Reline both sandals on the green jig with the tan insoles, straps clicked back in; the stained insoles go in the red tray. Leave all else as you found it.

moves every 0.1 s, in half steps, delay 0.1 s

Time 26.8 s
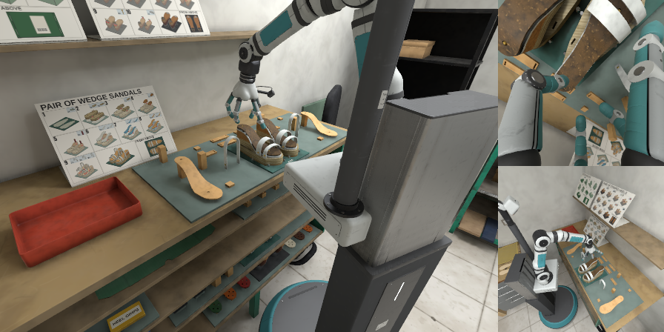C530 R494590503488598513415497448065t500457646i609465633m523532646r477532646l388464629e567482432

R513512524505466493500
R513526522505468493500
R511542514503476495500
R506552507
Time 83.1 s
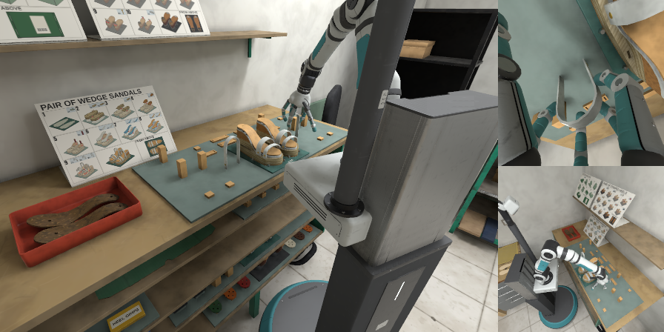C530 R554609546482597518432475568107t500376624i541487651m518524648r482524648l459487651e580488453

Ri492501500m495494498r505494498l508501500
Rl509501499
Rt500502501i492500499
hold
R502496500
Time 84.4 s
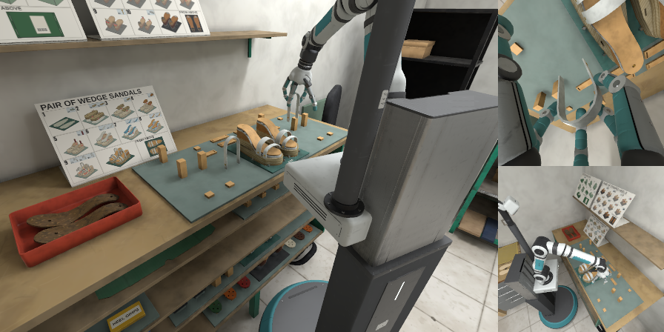C530 R548580542481596519432474568093t500381627i541487652m513519646r487519646l459488652e581482438

R427476444502500502500
R424490441
R424504443501500504500
R431518447
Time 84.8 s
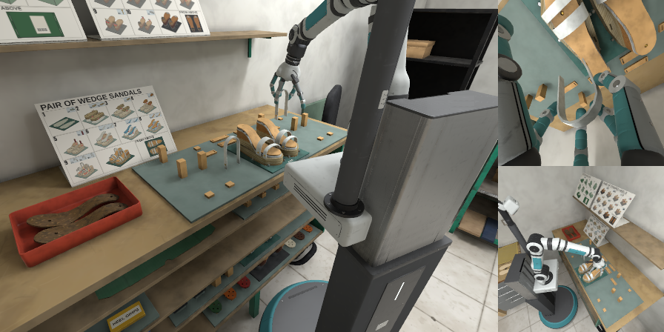C530 R534577531481596520432472568093t500381627i541487652m513519646r487519646l459488652e580480431

R458548466500500502500
R484576485
R499574496
R502554500
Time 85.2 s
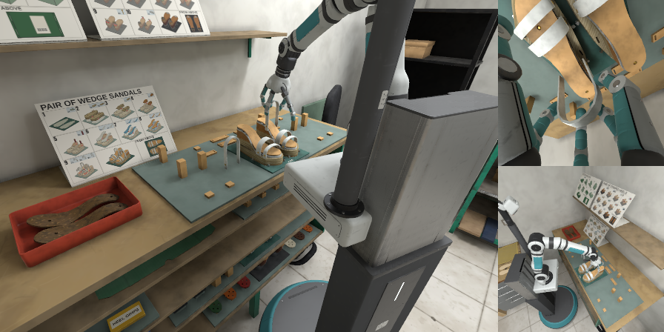C530 R525589525480596521433471568093t500381627i541487652m513519646r487519646l459488652e578480431

R504526499
hold
hold
hold
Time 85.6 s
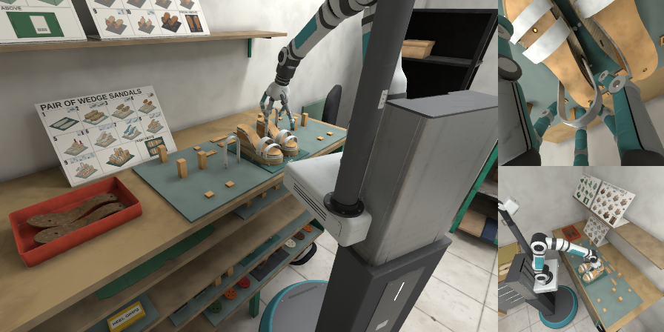C530 R525594525480596521433471568093t500381627i541487652m513519646r487519646l459488652e576481434

R504508499
R503516497
R503514497
R502510500
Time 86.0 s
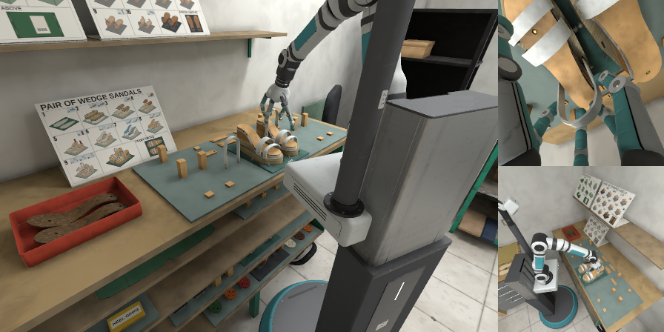C530 R526597525480596520433471568093t500381627i541487652m513519646r487519646l459488652e576481435

R502508500
R502506500
R503502497
R503502497
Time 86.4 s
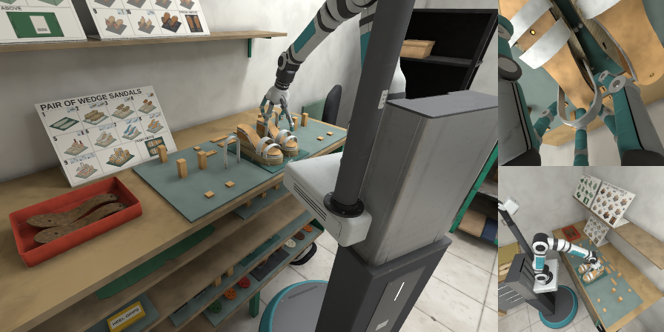C530 R525599525480596520433471568093t500381627i541487652m513519646r487519646l459488652e575482436

R502504500
R502506500
R504508499
R503508497
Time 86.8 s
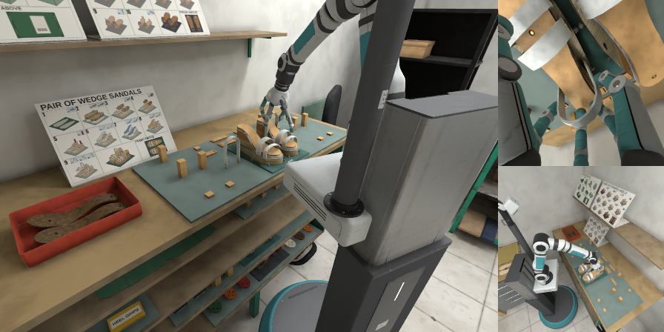C530 R525600525480596521433471568093t500381627i541487652m513519646r487519646l459488652e575482436

hold
hold
hold
hold
Ri505498500l492497500
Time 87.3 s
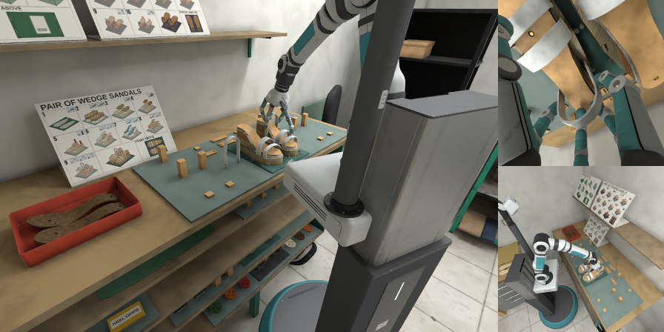C530 R526601525480596521433471568093t500381627i541487652m513519646r487519646l459488652e575482437

Ri508497500
Ri508497499
Ri505498498l495498498
Ri505498498l495498498
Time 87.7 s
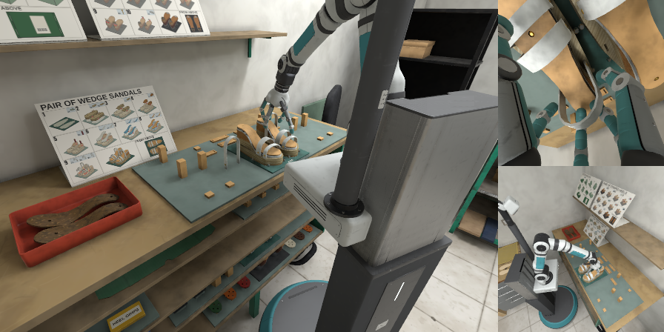C530 R526601525480596521433471568093t500381627i548485651m513519646r487519646l452485651e575482437

Rl495498498
Ri502499498l498499498
hold
Ri500500498l501500498
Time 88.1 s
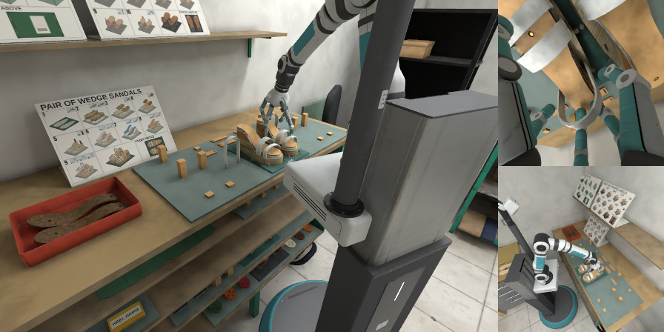C530 R526601525480596521433471568093t500381627i551484649m513519646r487519646l449484649e575482437

Ri499500498l502500498
Ri498501498l502500498
hold
hold
